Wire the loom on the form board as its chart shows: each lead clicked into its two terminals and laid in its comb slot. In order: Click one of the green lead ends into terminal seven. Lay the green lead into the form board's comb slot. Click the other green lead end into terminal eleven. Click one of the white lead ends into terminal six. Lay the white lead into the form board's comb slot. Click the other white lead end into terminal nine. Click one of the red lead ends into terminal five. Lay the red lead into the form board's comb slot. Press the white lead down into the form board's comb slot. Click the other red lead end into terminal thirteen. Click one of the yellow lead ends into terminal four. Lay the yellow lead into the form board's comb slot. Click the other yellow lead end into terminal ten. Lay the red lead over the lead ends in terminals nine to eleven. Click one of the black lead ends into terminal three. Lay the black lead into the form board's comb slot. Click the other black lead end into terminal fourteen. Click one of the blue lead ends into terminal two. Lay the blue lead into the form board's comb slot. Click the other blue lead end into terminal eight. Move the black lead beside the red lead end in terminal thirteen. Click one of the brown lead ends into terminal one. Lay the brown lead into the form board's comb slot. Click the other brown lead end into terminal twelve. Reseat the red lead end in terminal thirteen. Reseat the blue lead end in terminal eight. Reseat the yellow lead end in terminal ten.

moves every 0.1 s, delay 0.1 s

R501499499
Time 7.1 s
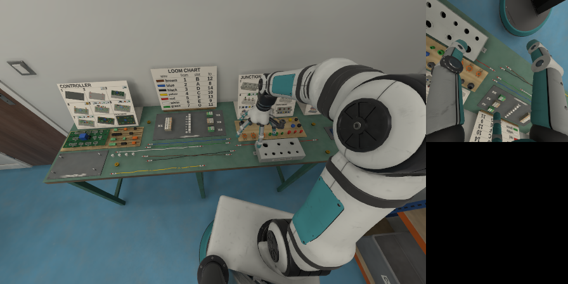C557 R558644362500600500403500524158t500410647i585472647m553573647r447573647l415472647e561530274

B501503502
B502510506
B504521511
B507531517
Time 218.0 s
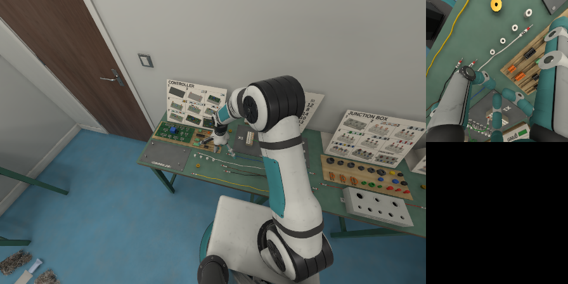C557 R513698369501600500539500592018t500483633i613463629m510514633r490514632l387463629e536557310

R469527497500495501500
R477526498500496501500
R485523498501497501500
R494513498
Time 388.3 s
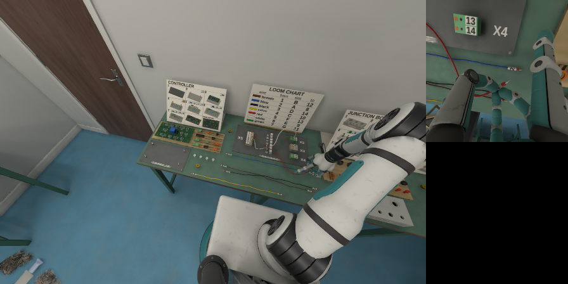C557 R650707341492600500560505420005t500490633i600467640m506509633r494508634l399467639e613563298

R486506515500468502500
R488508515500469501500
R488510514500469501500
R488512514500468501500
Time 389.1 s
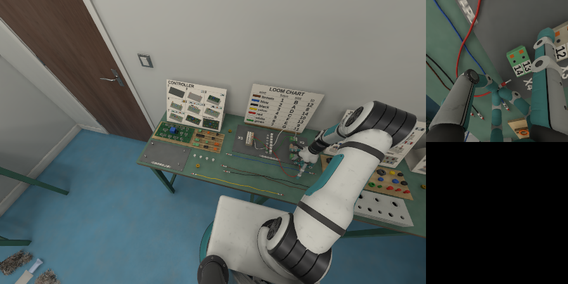C557 R641718352492599492599507493005t500490633i601467639m506509633r494508634l399467639e609573309

hold
hold
hold
hold
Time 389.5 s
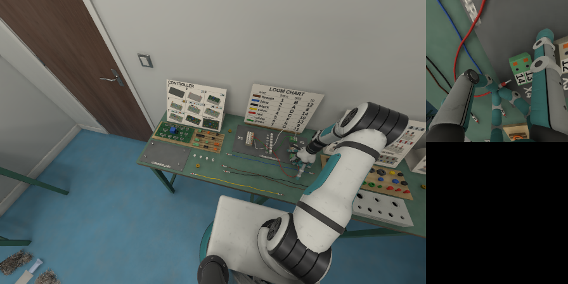C557 R640719353493599490600507496005t500490633i601467640m506509633r494508634l399467639e609574310

R502499502t500504497m497496497
R503499505t500507495m496494495r505494494
R502499505t500508494i501500499m495493494r506493493
R501499504i500501500l501500500
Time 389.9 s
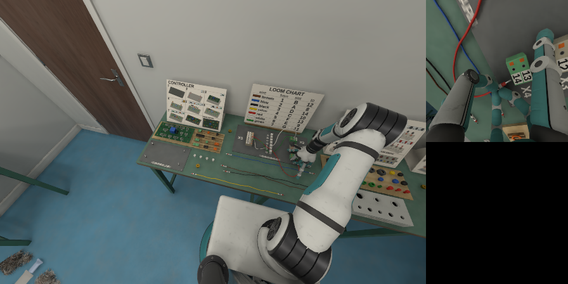C557 R641719354493599490600507496004t500490632i600467640m506509633r494508634l399467639e609575311

R501498503
R501497503501500501500i501499499
R501496503501500503500
R501494504501500505500
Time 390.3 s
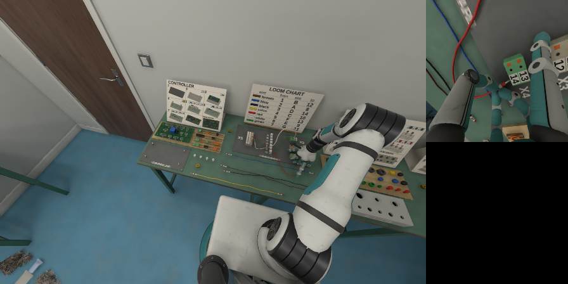C557 R641718355491599491600509496004t500490632i597469642m505509633r493507634l404469643e610576311

R501493504501500506500
R500493504501500507500
R499495504502500507500
R499495503503501506500
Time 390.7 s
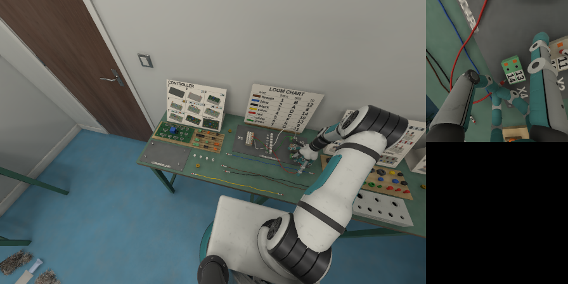C557 R641716357481598492598519496001t500491632i596468642m505504629r494508634l405469643e612577310

R500495503503501505500
R500495503503500504500
R501496503503500502500
R502496503
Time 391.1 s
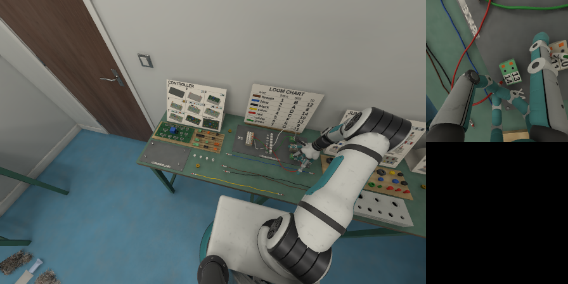C557 R641714358476597496597524496001t500491632i596468642m505504629r494508634l405469643e613577309

R502496503502501500500
R501497503503501500500
R502497504503500500500
R502498504502500500500t500506495m497499499l496499497
